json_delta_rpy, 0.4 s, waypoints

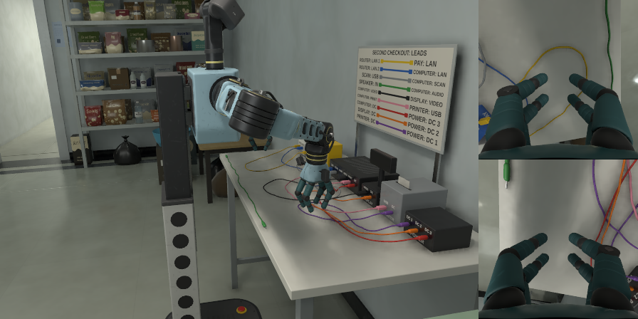R 292 -319 103, -1 5 -100, 96 28 0, 30, tips 19 -23 131, 19 23 131, -19 23 131, -19 -23 131. L 298 373 102, -1 -4 -100, -95 31 -1, 30, tips 18 24 131, 19 -23 131, -19 -23 131, -19 23 131. Base. Camera -108 -1302 560, 17 94 -29, 98 -19 -3

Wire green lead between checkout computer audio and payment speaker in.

{"right": {"position": {"x": -35.7, "y": -49.5, "z": -6.3}, "rotation": {"roll": -0.3, "pitch": 0.2, "yaw": -16.7}, "grip": 0.28, "thumb": {"thumb_x": 0.0, "thumb_y": 0.1, "thumb_z": 0.0}, "index": {"index_x": 0.0, "index_y": 0.2, "index_z": 0.0}, "middle": {"middle_x": 0.0, "middle_y": 0.1, "middle_z": -0.1}, "ring": {"ring_x": 0.0, "ring_y": -0.2, "ring_z": -0.3}}, "left": {"position": {"x": -33.0, "y": 80.5, "z": -4.5}, "rotation": {"roll": 0.3, "pitch": 0.2, "yaw": 17.7}, "thumb": {"thumb_x": 0.0, "thumb_y": 0.2, "thumb_z": 0.1}, "index": {"index_x": 0.0, "index_y": 0.0, "index_z": -0.1}, "middle": {"middle_x": 0.0, "middle_y": -0.1, "middle_z": -0.1}, "ring": {"ring_x": 0.0, "ring_y": 0.2, "ring_z": -0.2}}, "base": {"forward": -0.1, "left": 0.2, "turn_left": 0.0}}
